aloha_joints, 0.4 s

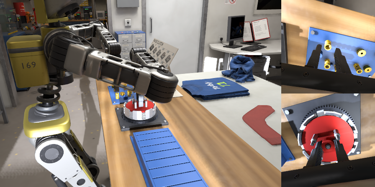R joints 69 39 -79 125 75 -97 94, 333 -113 75, 1 0 -100, 19 98 0, 29. L joints 93 41 -107 131 -99 77 -100, 303 122 66, 0 0 -100, 19 98 0, 32. Torso joints 433. Base. Camera -13 -915 468, 37 85 -37, 91 -41 -2
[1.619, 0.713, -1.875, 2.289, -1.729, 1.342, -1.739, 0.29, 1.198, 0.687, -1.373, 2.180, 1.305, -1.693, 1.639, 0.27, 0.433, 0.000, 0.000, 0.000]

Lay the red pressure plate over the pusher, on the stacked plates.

[1.600, 0.707, -1.886, 2.278, -1.753, 1.332, -1.738, 0.29, 1.199, 0.685, -1.373, 2.179, 1.306, -1.696, 1.640, 0.17, 0.433, 0.000, 0.000, 0.000]
